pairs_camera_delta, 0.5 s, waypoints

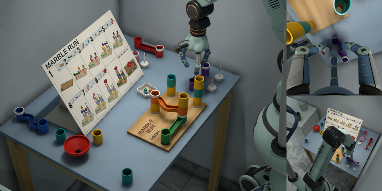R 199 -112 1802, 1 77 64, -6 -64 77, 48, tips 0 -32 147, 27 16 146, -28 16 147. Base. Camera 1202, -1 -76 -65

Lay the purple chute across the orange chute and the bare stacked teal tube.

position x=+0 y=+48 z=+46 rotation rx=+0.4 ry=-0.2 rz=+0.2 grip=+1 thumb thumb_x=+0 thumb_y=+0 thumb_z=+0 index index_x=+0 index_y=+0 index_z=+0 middle middle_x=+0 middle_y=+0 middle_z=+0
